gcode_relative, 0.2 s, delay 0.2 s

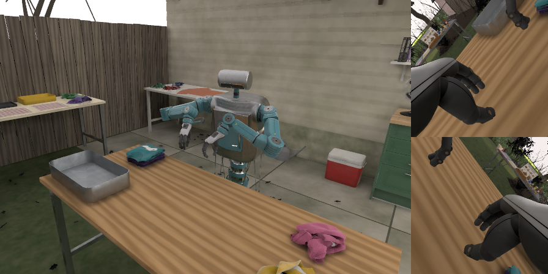R 477 -108 964, 5 2 -100, 95 30 5, 41, tips 15 19 124, 21 75 125, 4 75 125. L 478 83 963, 5 -2 -100, -95 32 -6, 41, tips 15 -19 124, 21 -75 125, 4 -75 125. Base. Camera 1600 908 1576, -74 -57 -34, -62 79 2

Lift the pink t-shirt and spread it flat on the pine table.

T1 G91 G1 X0.0 Y0.0 Z0.0 A0.0 B0.0 C0.0 S41.4
T2 G91 G1 X0.0 Y0.0 Z0.0 A0.0 B0.0 C0.0 S40.6
M100 (base) 3.5 66.0 -0.2
